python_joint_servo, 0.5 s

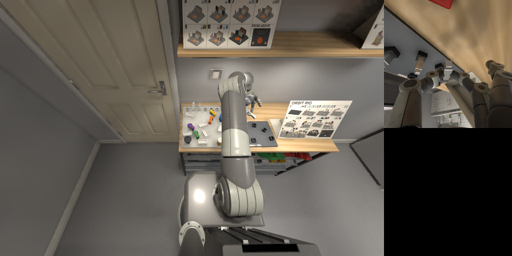R joints -1 70 -36 62 -12 71 4, 673 -315 112, -23 -40 -88, 75 -66 10, 12, tips 0 -20 175, 30 95 176, 0 15 177, -30 94 176. Torso joints 879. Base. Camera 11 156 896, 55 -1 -84, -1 -100 0
arm.servo_j([-0.017, 1.216, -0.625, 1.078, -0.216, 1.248, 0.063])
arm.gripper.move(0.012)
arm.move_thumb(0.000, -0.020, 0.175)
arm.move_index(0.030, 0.095, 0.176)
arm.move_middle(0.000, 0.015, 0.177)
arm.move_ring(-0.030, 0.094, 0.176)
torso.move(0.879)
base.move(0.000, 0.000, 0.000)

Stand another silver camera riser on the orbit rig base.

arm.servo_j([0.153, 0.877, -0.524, 1.616, 0.392, 0.793, 0.330])
arm.gripper.move(0.000)
arm.move_thumb(0.000, -0.004, 0.168)
arm.move_index(0.030, 0.095, 0.177)
arm.move_middle(0.000, -0.009, 0.165)
